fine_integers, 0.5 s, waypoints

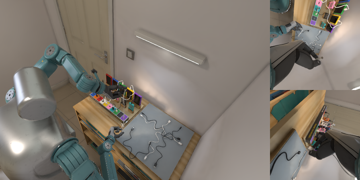R 415 -188 891, 82 -32 -48, 37 93 1, 3, tips 17 34 124, 16 58 125, 6 45 63. L 455 -162 1275, 87 -50 -1, 4 6 100, 0, tips 16 -35 124, 17 -56 125, 6 -45 63. Base. Camera 30 -517 1843, 58 39 -71, 63 -77 9
41548,-18762,89083,3955,20425,-2180,299,1727,3351,12414,1576,5812,12479,637,4487,6267,45455,-16246,127496,13814,8630,7601,12,1601,-3511,12398,1663,-5560,12545,649,-4485,6260,0,0,0

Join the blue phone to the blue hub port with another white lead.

43798,-20469,95847,1060,20995,-679,0,1951,5860,11413,2060,3627,11492,634,4493,6264,45457,-16239,127496,13816,8634,7601,0,2022,-5927,11386,2158,-3000,11262,647,-4484,6291,2,16,2
